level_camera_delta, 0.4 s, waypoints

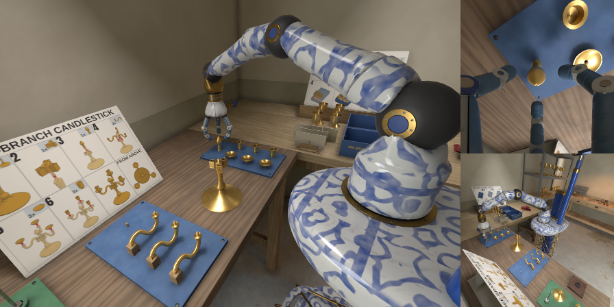R -70 388 841, 1 100 1, 0 1 -100, 60, tips 0 -38 146, 33 19 147, -33 19 147. Base. Camera 1274, -2 50 87, 100 5 0

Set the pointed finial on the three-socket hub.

R499526501501500500486t500506500i492496500m508495500 B500500500
